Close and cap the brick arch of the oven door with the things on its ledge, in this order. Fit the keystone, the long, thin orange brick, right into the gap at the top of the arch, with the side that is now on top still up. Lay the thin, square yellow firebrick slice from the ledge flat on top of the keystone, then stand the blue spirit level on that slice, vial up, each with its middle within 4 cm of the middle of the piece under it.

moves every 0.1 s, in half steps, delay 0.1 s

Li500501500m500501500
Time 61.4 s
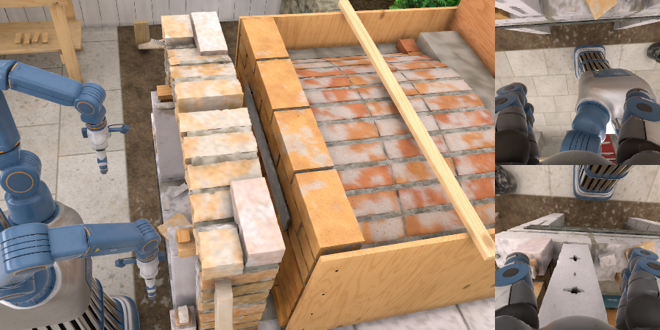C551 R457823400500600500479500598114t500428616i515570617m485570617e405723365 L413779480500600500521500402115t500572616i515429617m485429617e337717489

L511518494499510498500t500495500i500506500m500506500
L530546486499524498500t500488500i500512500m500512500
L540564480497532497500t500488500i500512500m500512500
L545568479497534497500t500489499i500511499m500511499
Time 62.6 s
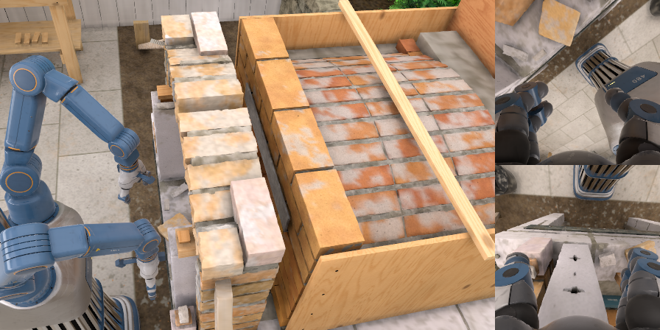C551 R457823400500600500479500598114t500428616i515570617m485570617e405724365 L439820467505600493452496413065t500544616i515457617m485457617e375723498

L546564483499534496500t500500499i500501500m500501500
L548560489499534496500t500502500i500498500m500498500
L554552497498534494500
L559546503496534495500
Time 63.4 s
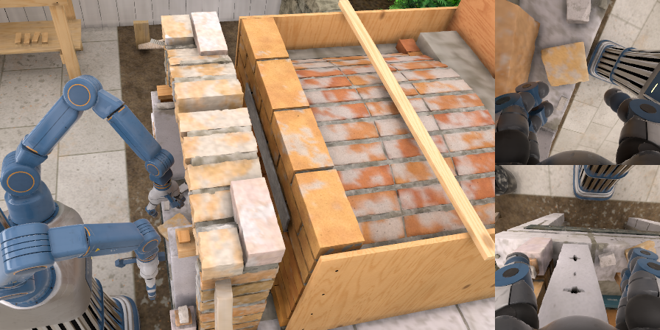C551 R457823400500600500479500598114t500428616i515570617m485570617e405723365 L467840470505599487414497449066t500545616i515457617m485457617e403744504

L585518541496534495500
L586516546499534496500
L589514546499534496500
L589514546498534494500
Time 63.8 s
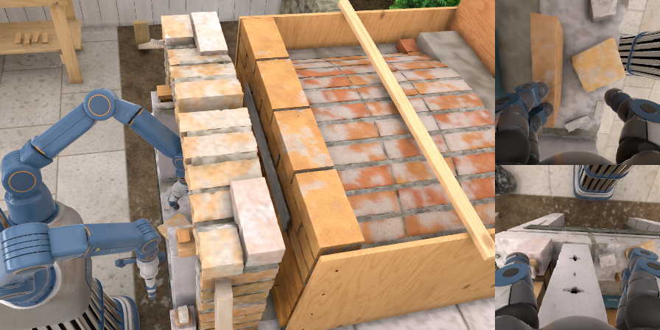C551 R457823400500600500479500598114t500428616i515570617m485570617e405723365 L487844480503599484404498473066t500545616i515457617m485457617e414760507

L565510532499524496500
L527504514500510497500
L504498502
R496498498
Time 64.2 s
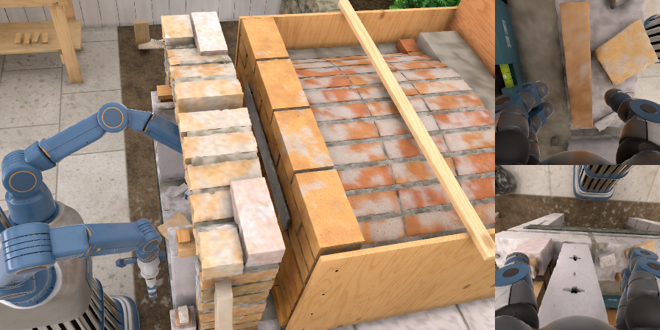C551 R457823400500600500479500598114t500428616i515570617m485570617e405723365 L493845484503598483402500481066t500545616i515457617m485456617e418768505

hold
hold
L500524490
L499546480500498500500
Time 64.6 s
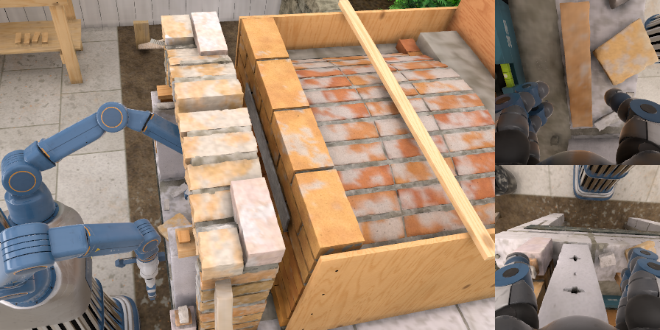C551 R457823400500600500479500598114t500428616i515570617m485570617e405723365 L493847483504598483402500481066t500545616i515456617m485456617e419769505

L499554477
L502548480500498500500
L503542487e509528498
L501530494
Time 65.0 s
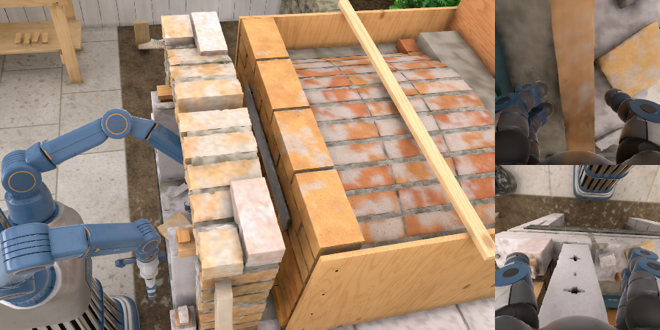C551 R457823400500600500479500598114t500428616i515570617m485570617e405723365 L493858479503598483402500479066t500545616i515456617m485456617e422775504

L499516498
L499504498
hold
Lt500497500i500503500m500503500
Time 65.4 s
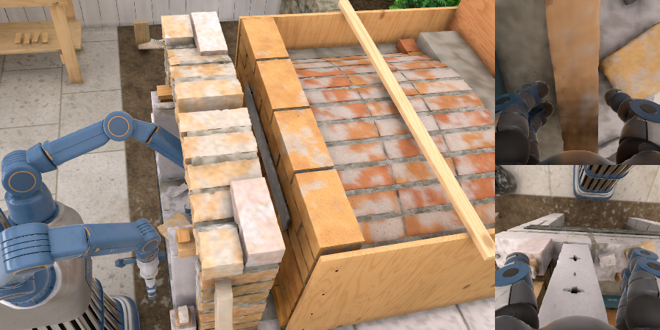C551 R457823400500600500479500598114t500428616i515570617m485570617e405723364 L493860478504598483402500479066t500545616i515457617m485457617e422776504

Lt500495500i500505500m500505500
hold
Lt500495500i500505500m500505500
Lt500495500i500505500m500505500
Lt500495500i500505500m500505500
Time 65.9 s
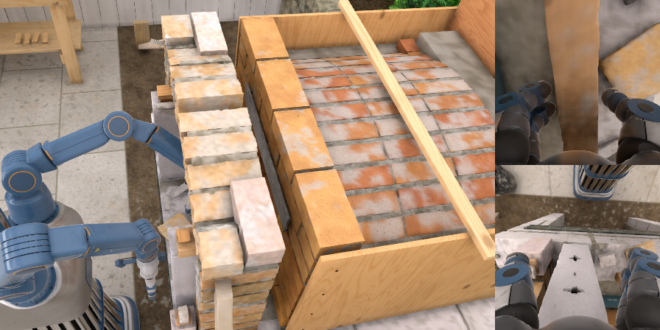C551 R457823400500600500479500598114t500428616i515570617m485570617e405723364 L493860478504598483402500479056t500540616i515461617m485461617e422776504

Lt500495500i500505500m500505500
Lt500495500i500505500m500505500
Lt500495500i500505500m500505500
Lt500495500i500505500m500505500
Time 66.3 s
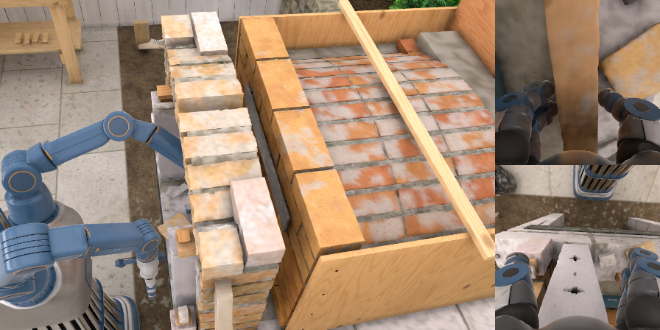C551 R457823400500600500479500598114t500428616i515570617m485570617e405723364 L493860478504598483402500479045t500534616i515467617m485467617e422776504

Lt500495500i500505500m500505500
Lt500495500i500505500m500505500
Lt500495500i500505500m500505500
Lt500501500i500505500m500505500
